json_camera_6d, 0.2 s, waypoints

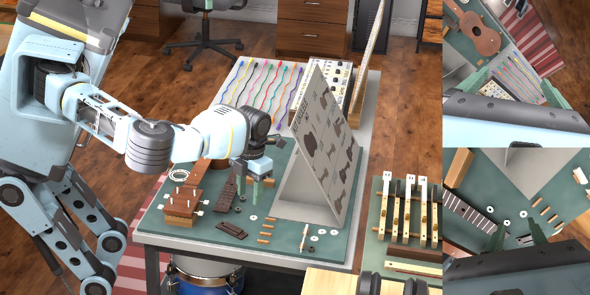R 72 121 1819, -1 87 49, 66 38 -65, 47. L -59 -443 2127, -1 87 49, -39 -46 80, 110. Base. Camera 1878, 1 -87 -49
{"right": {"position": [0.072, 0.121, 1.819], "rotation": [0.751, -0.318, 0.579, 0.661, 0.379, -0.648], "gripper": 0.047}, "left": {"position": [-0.059, -0.443, 2.127], "rotation": [-0.921, 0.186, -0.343, -0.390, -0.458, 0.799], "gripper": 0.110}, "base": [0.000, 0.000, 0.000]}

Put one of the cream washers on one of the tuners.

{"right": {"position": [0.082, 0.145, 1.817], "rotation": [0.799, -0.289, 0.528, 0.601, 0.403, -0.690], "gripper": 0.047}, "left": {"position": [-0.059, -0.443, 2.127], "rotation": [-0.921, 0.186, -0.343, -0.390, -0.458, 0.799], "gripper": 0.110}, "base": [0.000, 0.000, 0.000]}
